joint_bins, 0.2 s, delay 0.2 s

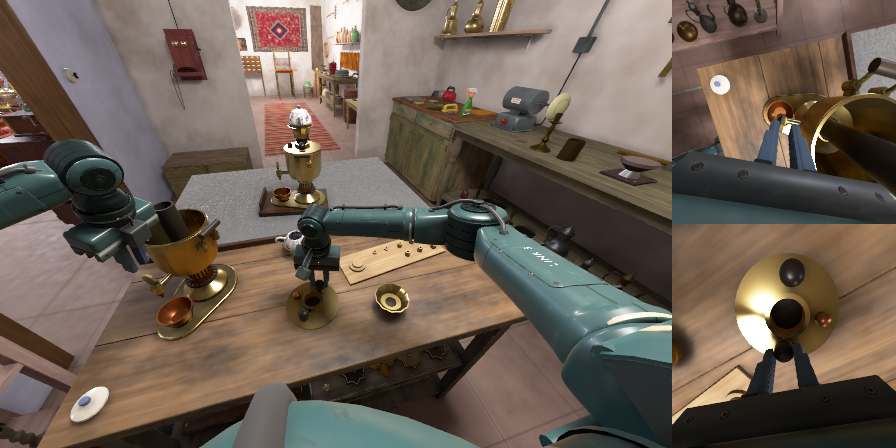R joints 76 20 -93 79 78 -80 77, 501 -68 45, 0 0 -100, 29 96 0, 25. L joints 90 50 -83 98 77 -101 -70, 501 292 219, 11 22 -97, 90 -43 0, 15. Torso joints 400. Base. Head -14 38. Camera 113 -21 551, 76 -19 -62, -24 -97 0

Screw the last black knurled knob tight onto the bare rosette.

125 128 132 128 125 126 208 0 128 128 128 128 128 128 128 34 129 128 128 128 128 128
